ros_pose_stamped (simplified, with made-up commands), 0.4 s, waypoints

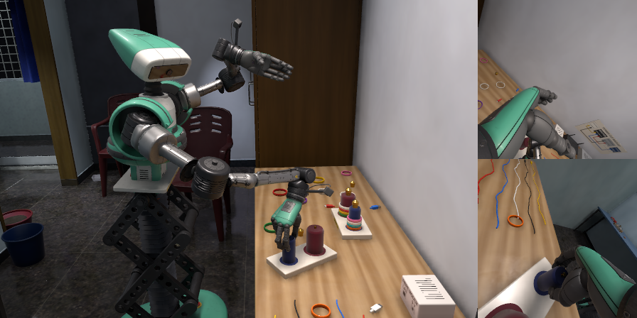R 486 -296 85, 1 0 -100, -61 -79 0, 33, tips 12 22 124, 24 69 125, 6 71 125, -10 43 56, -22 42 51. L 458 -62 611, 50 -84 -20, -80 -54 26, 96, tips 15 12 123, 21 -106 124, 4 -106 125, -13 -107 122, -28 -104 102. Base. Camera 397 -1356 742, -5 94 -33, 100 4 -4
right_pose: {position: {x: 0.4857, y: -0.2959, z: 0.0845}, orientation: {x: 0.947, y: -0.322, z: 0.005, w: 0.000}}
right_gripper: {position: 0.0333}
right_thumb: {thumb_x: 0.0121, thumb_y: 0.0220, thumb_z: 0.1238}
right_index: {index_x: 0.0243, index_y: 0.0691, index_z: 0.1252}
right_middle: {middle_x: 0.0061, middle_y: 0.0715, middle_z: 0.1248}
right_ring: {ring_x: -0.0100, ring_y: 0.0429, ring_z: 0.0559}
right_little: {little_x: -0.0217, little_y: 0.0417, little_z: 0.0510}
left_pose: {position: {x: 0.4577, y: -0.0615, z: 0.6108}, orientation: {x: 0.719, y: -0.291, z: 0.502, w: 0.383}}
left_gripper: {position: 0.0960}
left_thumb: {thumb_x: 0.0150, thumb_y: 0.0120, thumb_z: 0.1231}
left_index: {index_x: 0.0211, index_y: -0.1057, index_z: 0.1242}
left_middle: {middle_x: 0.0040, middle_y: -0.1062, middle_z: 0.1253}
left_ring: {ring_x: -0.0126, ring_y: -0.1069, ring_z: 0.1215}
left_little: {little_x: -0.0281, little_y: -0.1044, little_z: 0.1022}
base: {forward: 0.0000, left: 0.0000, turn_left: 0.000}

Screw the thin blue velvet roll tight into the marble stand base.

right_pose: {position: {x: 0.4847, y: -0.2965, z: 0.0782}, orientation: {x: 0.941, y: -0.337, z: 0.001, w: -0.001}}
right_gripper: {position: 0.0186}
right_thumb: {thumb_x: 0.0243, thumb_y: 0.0469, thumb_z: 0.1169}
right_index: {index_x: 0.0213, index_y: 0.0571, index_z: 0.1222}
right_middle: {middle_x: 0.0059, middle_y: 0.0589, middle_z: 0.1213}
right_ring: {ring_x: -0.0104, ring_y: 0.0425, ring_z: 0.0558}
right_little: {little_x: -0.0213, little_y: 0.0417, little_z: 0.0510}
left_pose: {position: {x: 0.4591, y: -0.0628, z: 0.6105}, orientation: {x: 0.719, y: -0.291, z: 0.502, w: 0.383}}
left_ring: {ring_x: -0.0126, ring_y: -0.1004, ring_z: 0.1225}
left_little: {little_x: -0.0281, little_y: -0.1029, little_z: 0.1032}
base: {forward: 0.0002, left: 0.0000, turn_left: 0.000}
